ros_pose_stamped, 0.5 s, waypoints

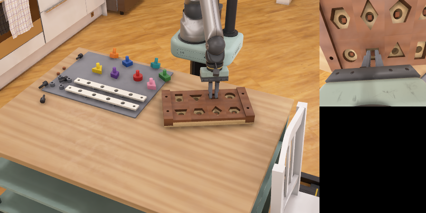R 452 252 48, 11 6 -99, 47 -88 0, 12. Camera 1871 694 1098, -72 -35 -60, -43 90 -1
pose: {position: {x: 0.4515, y: 0.2515, z: 0.0479}, orientation: {x: -0.968, y: -0.244, z: -0.060, w: 0.017}}
gripper: {position: 0.0122}

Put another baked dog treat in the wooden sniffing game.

pose: {position: {x: 0.4515, y: 0.2515, z: 0.0419}, orientation: {x: -0.968, y: -0.244, z: -0.060, w: 0.017}}
gripper: {position: 0.0272}
